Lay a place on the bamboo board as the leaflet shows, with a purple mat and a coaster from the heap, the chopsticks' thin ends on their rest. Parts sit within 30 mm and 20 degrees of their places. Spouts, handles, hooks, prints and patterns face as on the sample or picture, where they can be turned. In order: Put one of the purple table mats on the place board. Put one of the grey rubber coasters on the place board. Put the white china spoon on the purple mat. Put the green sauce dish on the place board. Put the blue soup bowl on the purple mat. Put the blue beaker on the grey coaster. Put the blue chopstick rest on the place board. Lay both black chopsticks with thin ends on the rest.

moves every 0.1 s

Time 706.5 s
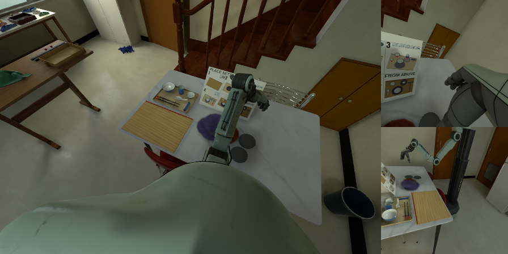C557 R586652379503600505597496523115t519487648i527625649m505626650r484626645e529646301

hold
B500500501
B500500505
B500500510
B500500516
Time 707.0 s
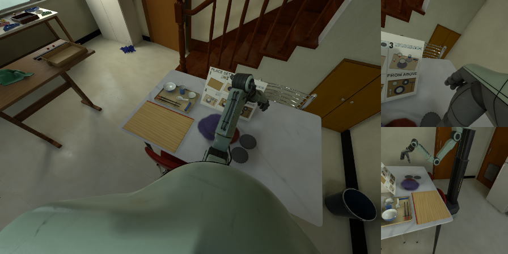C557 R586652379503600505597496523115t519487648i527625649m505626650r484626645e529646301

B500500520
R499500500 B500500525
B500500529
R499500501 B500500534
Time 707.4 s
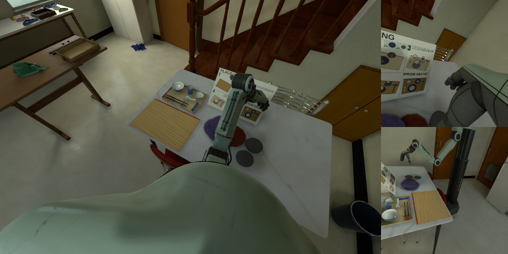C557 R586652379503600505597496523115t519487648i527625649m505626650r484626645e529646300

B500500538
B500500542
B500500546
B500500549
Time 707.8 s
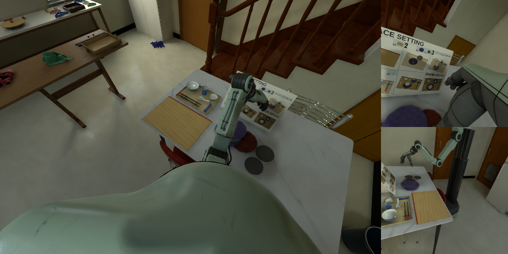C557 R586652379503600505597496523115t519487648i527625649m505626650r484626645e529646301

B500500552
B500500556
R499500500 B500500559
B500500561
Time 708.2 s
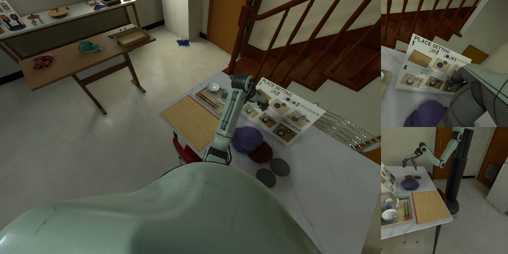C557 R586652379503600505597496523115t519487648i527625649m505626650r484626645e529646301

B500500563
B500500565
B500500567
B500500568
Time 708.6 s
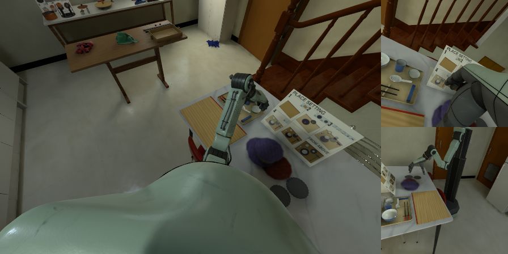C557 R586652379503600505597496523115t519487648i527625649m505626650r484626645e528646301

B500500568
B500500568
B500500569
B500500569
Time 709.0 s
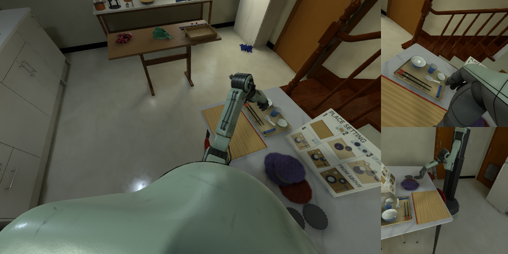C557 R586652379503600505597496523115t519487648i527625649m505626650r484626645e528646301

B500500568
B500500567
B500500566
B500500564
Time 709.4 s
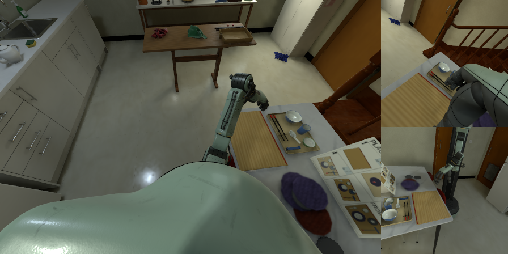C557 R586652379503600505597496523115t519487648i527625649m505626650r484626645e529646301

B500500562
B500500560
B500500558
B500500555
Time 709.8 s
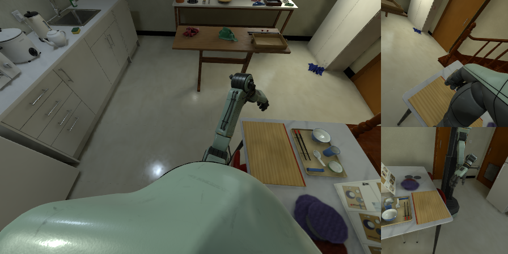C557 R586652379503600505597496523115t519487648i527625649m505626650r484626645e529646301

B500500551
B500500547
B500500544
B500500540
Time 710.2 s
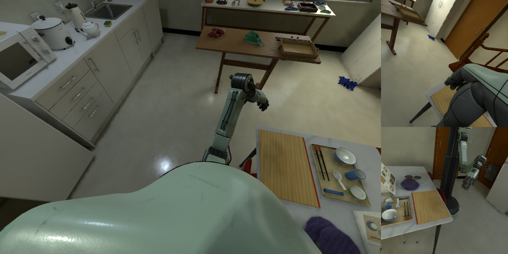C557 R586652379503600505597496523115t519487648i527625649m505626650r484626645e529646301

B500500536
R501499499 B500500531
B500500527
R501500500 B500500522
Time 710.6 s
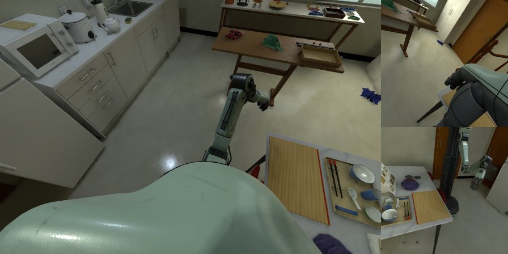C557 R586652379503600505597496523115t519487648i527625649m505626650r484626645e529646301

B500500518
R501500499 B500500513
B500500508
hold
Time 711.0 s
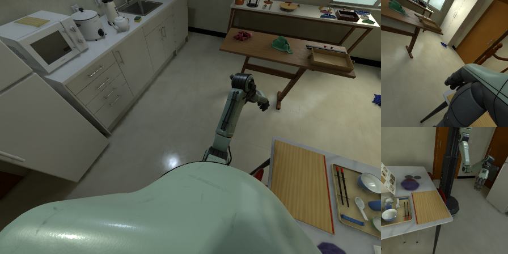C557 R586652379503600505597496523115t519487648i527625649m505626650r484626645e529646300

B506500500
B516500500
B527500500
B537500500
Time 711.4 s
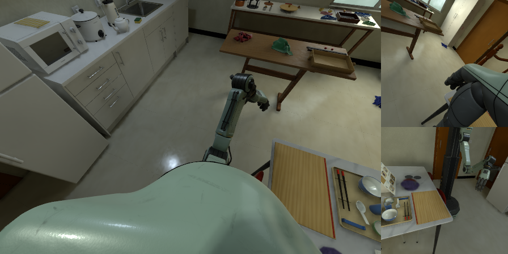C557 R586651380503600506597495523115t519487648i527625649m505626650r484626645e529646302

B545500499
B551500500
B555500500
B556500500
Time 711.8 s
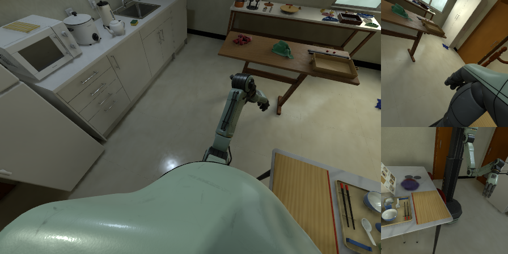C557 R586651379503600505597496523115t519487648i527625649m505626650r484626645e529646301

B555500500
B551500500
B546500500
B539500500
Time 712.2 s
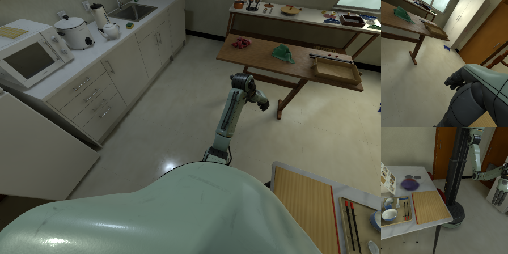C557 R586652379503600505597496523115t519487648i527625649m505626650r484626645e529646300

B530500500
B519500500
hold
B501500498
